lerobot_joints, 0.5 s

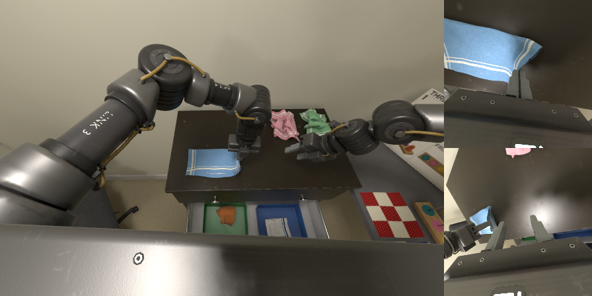R joints 95 58 -121 125 -35 -14 -21, 456 -252 511, 27 42 -87, -15 -87 -47, 51. L joints 88 -15 -116 76 -69 5 1, 468 -55 449, 0 7 -100, 0 -100 -7, 2. Torso joints 931. Base. Camera 120 2 1050, 54 2 -84, 4 -100 0
{"right_j1.pos": 95.1, "right_j2.pos": 57.8, "right_j3.pos": -121.3, "right_j4.pos": 125.0, "right_j5.pos": -35.3, "right_j6.pos": -14.1, "right_j7.pos": -21.2, "right_grip.pos": 46, "left_j1.pos": 88.4, "left_j2.pos": -14.6, "left_j3.pos": -115.8, "left_j4.pos": 75.6, "left_j5.pos": -68.9, "left_j6.pos": 4.6, "left_j7.pos": 1.1, "left_grip.pos": 2, "t1.pos": 930.6, "forward.pos": 0.0, "left.pos": 0.0, "turn_left.pos": 0.0}

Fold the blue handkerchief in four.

{"right_j1.pos": 95.1, "right_j2.pos": 57.7, "right_j3.pos": -121.3, "right_j4.pos": 125.1, "right_j5.pos": -35.4, "right_j6.pos": -14.2, "right_j7.pos": -21.1, "right_grip.pos": 46, "left_j1.pos": 92.7, "left_j2.pos": -5.8, "left_j3.pos": -111.8, "left_j4.pos": 88.1, "left_j5.pos": -70.7, "left_j6.pos": 3.8, "left_j7.pos": 4.2, "left_grip.pos": 0, "t1.pos": 930.6, "forward.pos": 0.2, "left.pos": 0.0, "turn_left.pos": 0.0}
